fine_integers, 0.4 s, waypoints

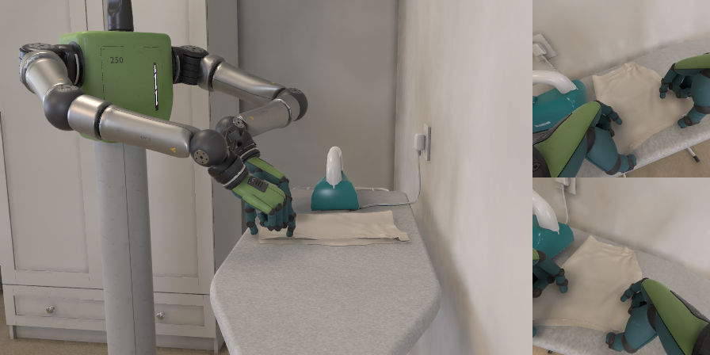R 696 6 895, -20 27 -94, 82 57 -1, 40, tips 15 9 124, 15 84 125, 6 44 74, -10 41 66, -21 39 60. L 597 81 899, 23 -26 -94, -71 -70 2, 39, tips 15 -10 125, 15 -84 126, 6 -44 74, -10 -40 66, -21 -39 60. Camera 1581 -724 1219, -76 62 -18, 63 78 -1
69565,566,89467,-13056,-25063,-2150,3980,1481,903,12435,1490,8414,12529,618,4352,7445,-963,4051,6638,-2113,3940,5951,59723,8069,89866,27231,-11349,4673,3878,1485,-986,12471,1492,-8365,12558,640,-4361,7429,-992,-4021,6632,-2150,-3918,5977

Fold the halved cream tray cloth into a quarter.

69495,612,89181,-12991,-25156,-2112,3663,1481,1203,12435,1493,8153,12526,618,4350,7365,-966,4062,6647,-2093,3903,6022,59860,7967,89357,27232,-11348,4670,3541,1485,-1286,12471,1492,-8115,12558,641,-4363,7440,-1059,-4040,6619,-2104,-3850,5933
